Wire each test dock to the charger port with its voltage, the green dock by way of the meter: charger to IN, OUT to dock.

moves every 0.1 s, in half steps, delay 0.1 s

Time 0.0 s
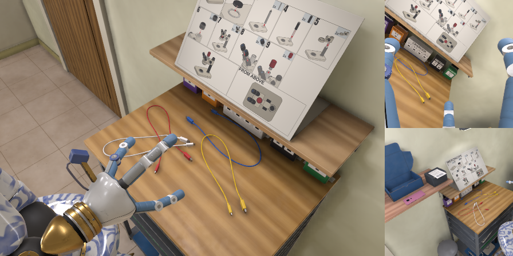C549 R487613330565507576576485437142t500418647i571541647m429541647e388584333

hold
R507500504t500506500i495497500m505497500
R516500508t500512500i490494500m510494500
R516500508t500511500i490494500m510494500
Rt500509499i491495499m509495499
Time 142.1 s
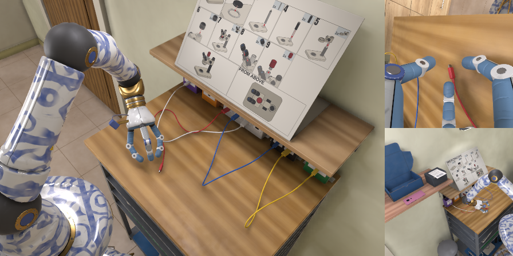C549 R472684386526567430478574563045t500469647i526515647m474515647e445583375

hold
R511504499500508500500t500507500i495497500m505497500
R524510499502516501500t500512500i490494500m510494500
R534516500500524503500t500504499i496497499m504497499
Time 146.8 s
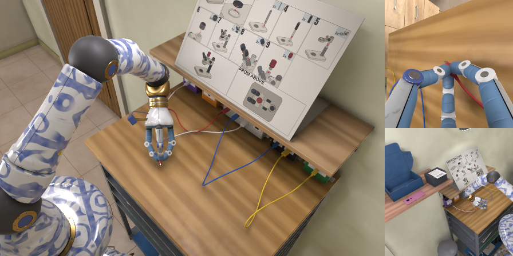C549 R481684387509566425487575565000t500495645i509504646m492504646e453590376

R500456513488466508500
R500460513487466510500
R501464511485466509500
R503466513484466507500
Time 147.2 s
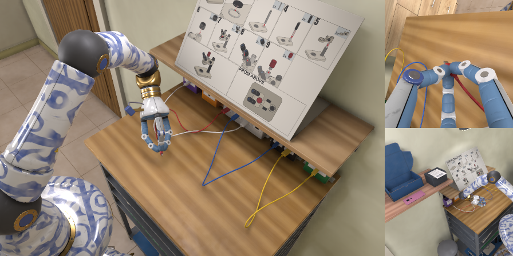C549 R481675390524560423467579551000t500495645i509504646m492504646e448587377

R501470514482466509500
R501472514481468508500i478494487m519493488
R503476513481468508500
R500478513481468508500
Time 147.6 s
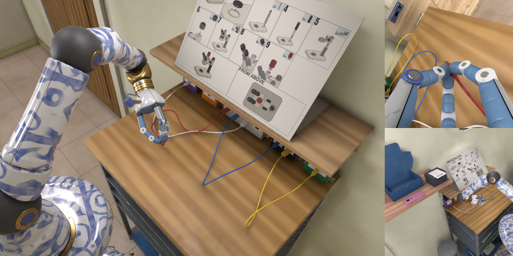C549 R482669393539551423453582531000t500495645i509504646m492504646e445587378

R501480511479468506500t500509495
R503482513479468506500
R503486513479470506500
R503488513479470506500
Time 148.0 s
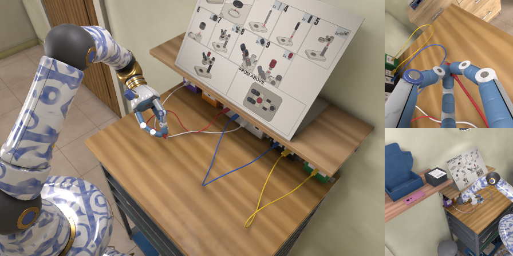C549 R482665395554542427444583506000t500495645i509504646m492504646e442586380

R503490513478468505500
R503490513479470503500m520494488
R501492511479470503500
R503494513478470505500
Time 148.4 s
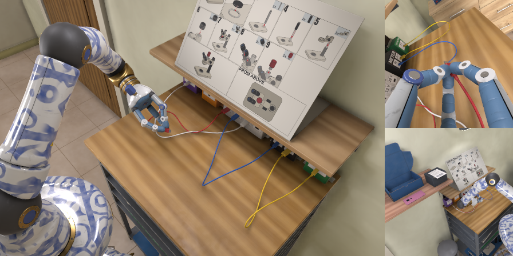C549 R483663398568533435443580480000t500495645i509504646m492504646e439586381

R503496513476470504500
R503496513477470502500
R504498514477470502500i478494486
R505500512477470502500
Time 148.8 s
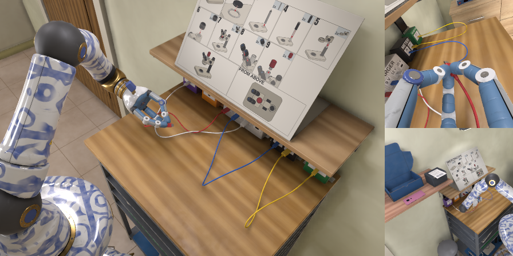C549 R484661402581524446448573455000t500495645i509504646m492504646e436586382

R505502512476472501500t501508495e500502503
R506502515476472501500
R507504516475470502500i477494486
R507504516475470502500
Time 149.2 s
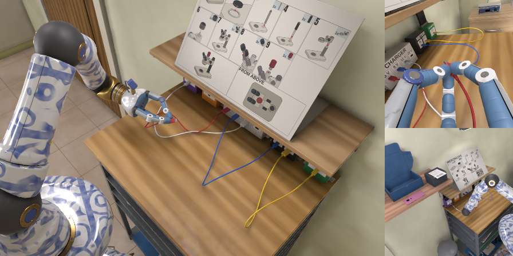C549 R486662405590517461459562432000t500495645i509504646m492504646e436586382

R506506518474472500500
R508508519476472498500t501508496
R509510520474472500500
R511512522474474500500
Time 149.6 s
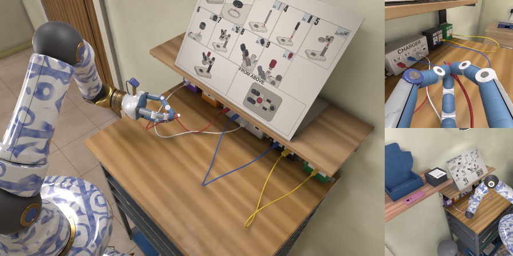C549 R488663410597510477475547415000t500495645i509504646m492504646e435587384

R512514526474474500500
R514516530472474500500
R515518533472474500500
R518522538470476501500t501507496
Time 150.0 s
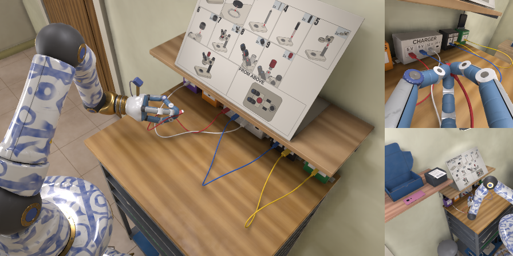C549 R491667417600507494492528404000t500495645i509504646m492504646e435590385

R521526546471476504500t501507496
R527530556471478504500t501507496
R533536566471480504500t501507496
R539540579472482508500t501507496
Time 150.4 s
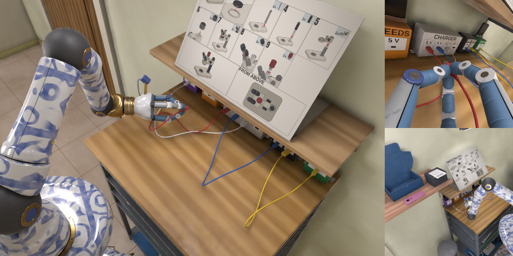C549 R496673429599509507507506400000t500495645i509504646m492504646e437595388

R543540582477486509500t501507496
R543538582480488509500t501507496m520494487
R541534573486490507500t501507496i477495486
R537528559492492506500t501507496
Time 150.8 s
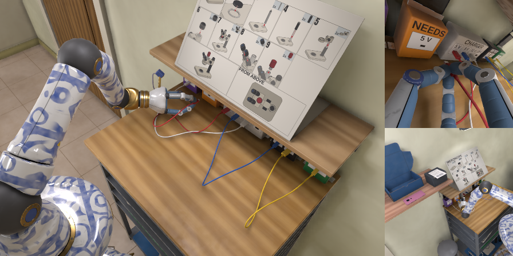C549 R505681446598516513515491401001t500495645i509504646m492504646e440604392

R528520539t501507496
R518514522497496503500t501507496
R510508510t501507496
hold
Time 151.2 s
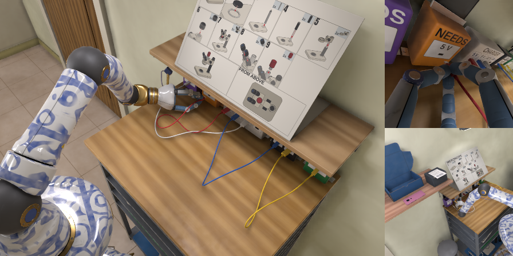C549 R509685452597518515517488402001t500495645i509505646m492504646e442609394

Rt501506496m521494487
Rt501506496i477494485
R502498501500502500500t501506496
R505500509500508497500
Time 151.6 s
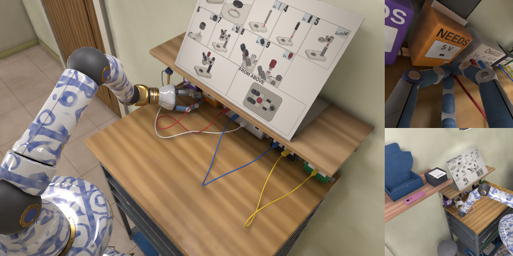C549 R510685452597518515517489402001t500495645i509505646m492504646e442609394

R509500518497512495500t501506497
R510502516t501506497
R510500510498504499500t501506497
R507500504t501506497
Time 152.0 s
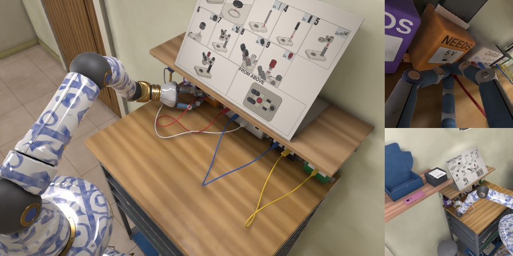C549 R512685455598516509511487401001t500494645i509504646m492504646e442615396

R504502501t501506497
R504504498t501506497
R504502498t501506497
R504502501500498500500t501506497
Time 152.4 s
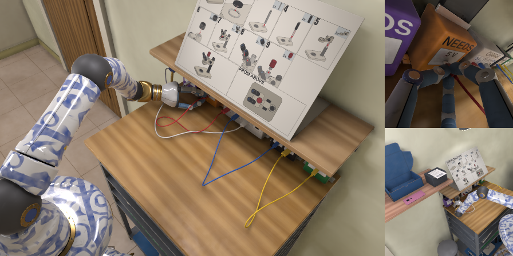C549 R512685455598516509511487401001t500494645i509505646m492504646e442615396

R507502504500496500500t501506497
R506500505500496500500t501506497i476494485
R506500505500496500500t501505497
Rt501505497
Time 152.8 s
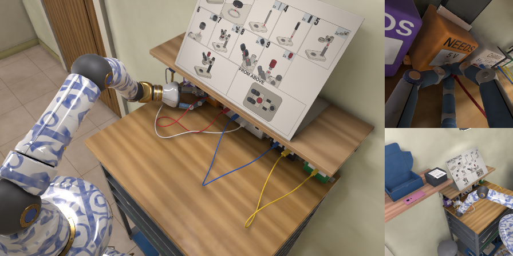C549 R512685456598516511513486402000t500495645i509505646m492505646e442615396

Rt501505497
Rt501504498
Rt501504498
Rt501507496i472490480m525491483
R509502505500498500500t501513492i466486472m531487475
R512504505500496500500t501514491i466486471m532487474
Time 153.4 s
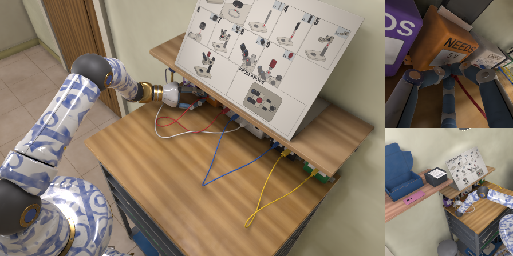C549 R513685456598516511514486402000t500496644i509505646m492505645e443615396

R513504503500494500500t501513492i467487473
R515504504t501512492m531487475
R515504507502496501500t501512493
R515504507t501511493
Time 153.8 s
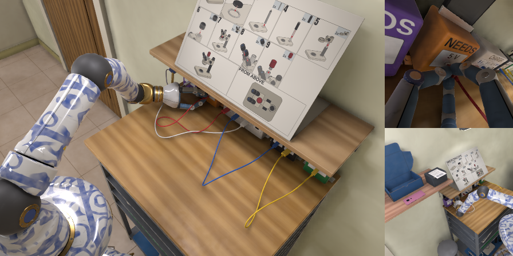C549 R513686456598515514516486402000t500497643i508506645m492504645e443615396

Rt500517487i471482476m528484477
hold
Rt500517488
hold
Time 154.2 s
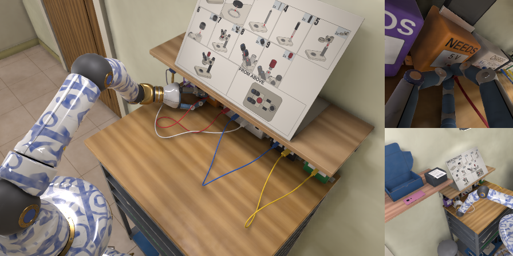C549 R513686456598516515517487402000t500498643i508505645m491504645e443615396

hold
R516504506502498501500
R518504507503496503500
R519504508
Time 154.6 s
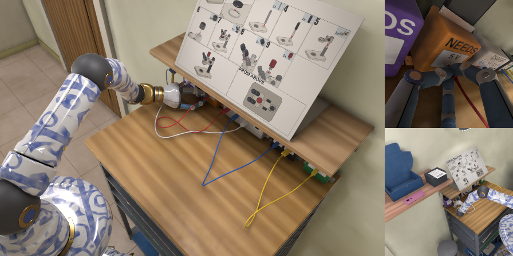C549 R513686456597516516518488402000t500498643i508506645m491504645e443614395

R521504509500496503500
R521506509500496503500
R522506511502496504500
hold
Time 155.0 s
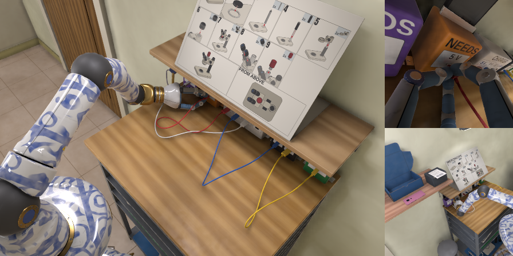C549 R513686456597517517520489403000t500499642i508506645m491504645e444613395

hold
R521506509500498500500
hold
hold
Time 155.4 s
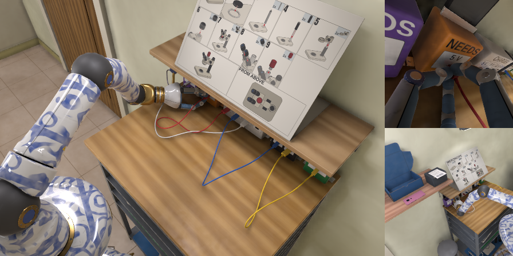C549 R514686457597517518520489403000t500499642i508506645m491504645e444614395

R521504509
R522506511
R522506511
R524506512
hold
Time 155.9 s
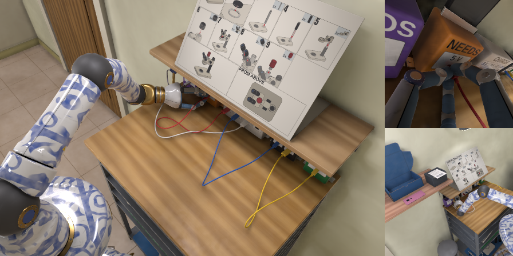C549 R514686457597517518520489403000t500499642i508506645m491504645e444614395

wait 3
R511502506
R497498500500498503500t500512492i477486484m523487484
R497496500498498506500t500504498i492495496m509496496
R499496504496498507500t500500499i500501500m500501500
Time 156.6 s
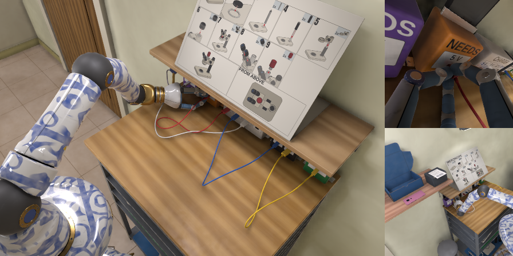C549 R514686457597517518520489403000t500498643i508505645m491504646e444612394

R501498506494500508500t500500499i501501500m500501500
R501498506494500508500t500499499i502501500m500501499
R502498504495500506500t500498500i502500500m500500499
R500498503496500505500t500492501i505502500m497502499
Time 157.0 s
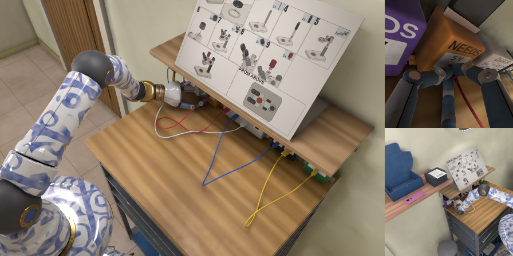C549 R513686457596523517521486403004t500497643i510508646m488507647e444611394

R496500502t500488502i506502500m495503499
R492500501t500489503m494504499
R484498500t500492503m497502501
R474494500t500494503m500500501
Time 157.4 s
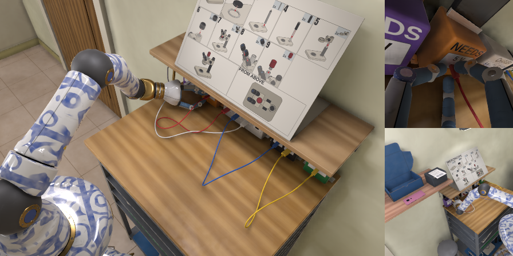C549 R512686458595525517521485403019t500486645i516510646m483510646e444610394

R458482497
R441472493t500499500
R426478489
R419488482
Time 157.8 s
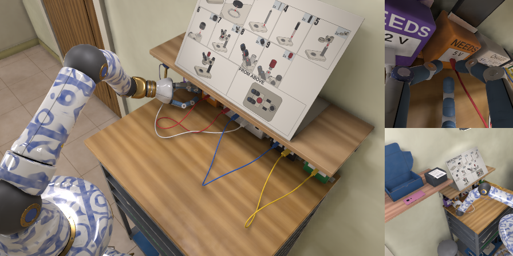C549 R502682457595525517521485403022t500481647i516510646m483509647e439604393

R425484469498500499500
R437474453
R448462450
R451456452
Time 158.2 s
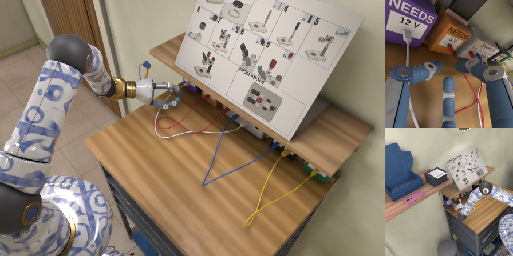C549 R487678449595525518522485404022t500481646i516510646m483509646e433596390

R454448455
R458444457
R466452466
R478466477
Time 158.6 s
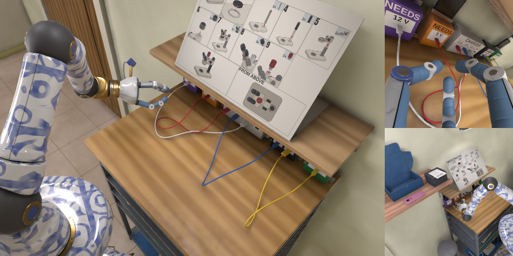C549 R478667440595525518522485404022t500481646i516510646m483509646e429585383

R489482488
hold
R500498500
hold
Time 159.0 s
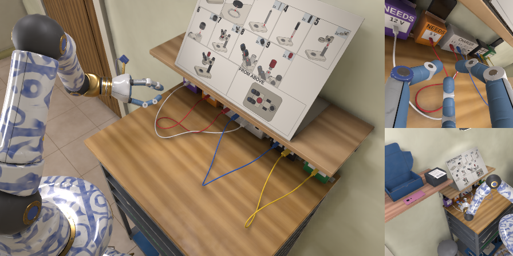C549 R475664438595525517521485403022t500481646i516510646m483509646e428583382

hold
hold
hold
hold
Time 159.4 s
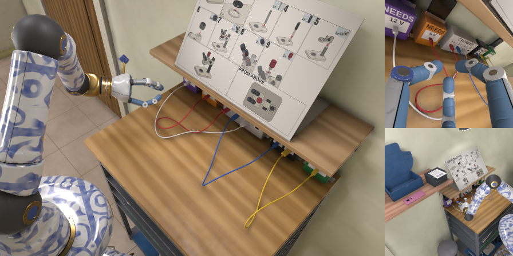C549 R475664438595525517521485403022t500481646i516510646m483509646e428583382

hold
hold
hold
hold
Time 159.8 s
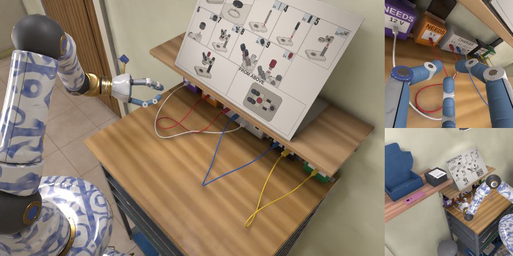C549 R475664438595525517521485403022t500481646i516510646m483509646e428583382

done
